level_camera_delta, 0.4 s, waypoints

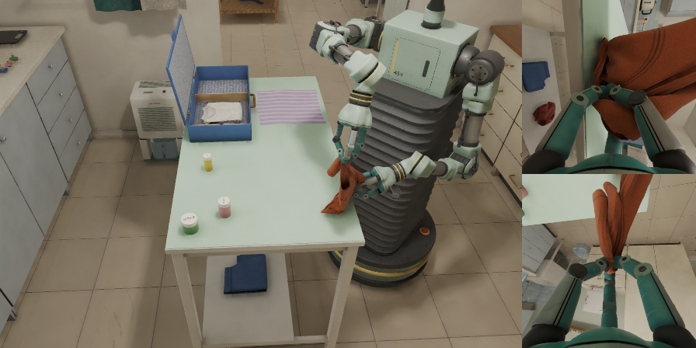R 232 742 914, -20 89 -40, 80 -8 -59, 1, tips 0 -5 148, 8 7 148, -8 6 149. L 302 980 1025, -93 27 -25, -9 -82 -56, 2, tips 0 2 147, 0 -7 147, -14 11 149. Base. Camera 1855, 0 66 75, 100 1 0

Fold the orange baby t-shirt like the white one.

R511497493497500501548t500532476i463477463m539476460 L507500520501500501554t500469475i467526462m550510457 B500500500
